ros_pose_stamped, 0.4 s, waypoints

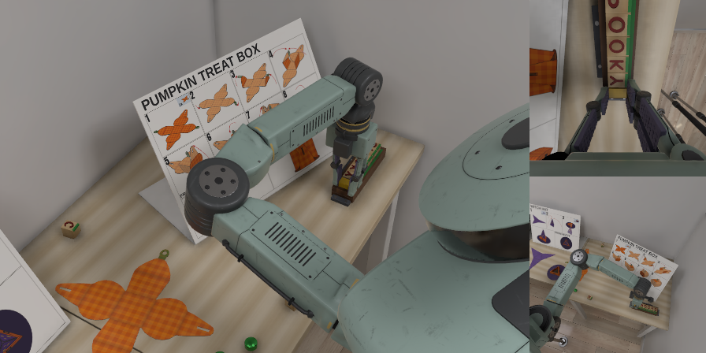R 641 -255 44, 0 -1 -100, -92 -39 0, 27. Base. Camera -75 479 1021, 58 -43 -69, -59 -80 0
pose: {position: {x: 0.6409, y: -0.2546, z: 0.0443}, orientation: {x: 0.834, y: -0.552, z: 0.004, w: 0.001}}
gripper: {position: 0.0272}
base: {forward: 0.0000, left: 0.0000, turn_left: 0.000}

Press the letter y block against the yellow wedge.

pose: {position: {x: 0.6409, y: -0.2545, z: 0.0442}, orientation: {x: 0.835, y: -0.550, z: 0.002, w: -0.003}}
gripper: {position: 0.0447}
base: {forward: -0.0003, left: -0.0004, turn_left: 0.000}
